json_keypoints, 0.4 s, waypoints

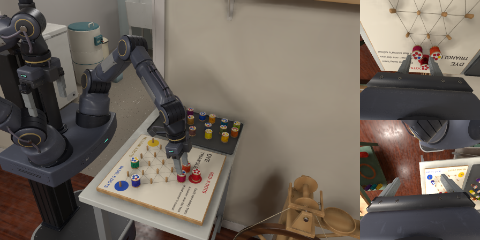R 220 -241 371, 0 0 -100, 0 100 0, 110. L 578 -51 85, 20 -1 -98, 4 100 0, 46. Base. Camera 813 -786 791, -27 79 -55, 94 35 4
{"right": {"points": [220.3, -240.7, 490.9, 220.1, -305.7, 370.8, 220.1, -175.7, 370.9]}, "left": {"points": [554.6, -49.6, 202.6, 579.6, -17.5, 85.0, 577.2, -83.6, 85.0]}, "base": [0.0, 0.0, 0.000]}

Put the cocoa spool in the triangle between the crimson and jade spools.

{"right": {"points": [220.1, -240.5, 490.9, 220.0, -305.5, 370.9, 220.0, -175.5, 370.9]}, "left": {"points": [538.0, 112.4, 214.1, 550.2, 145.4, 94.7, 547.9, 79.4, 94.5]}}
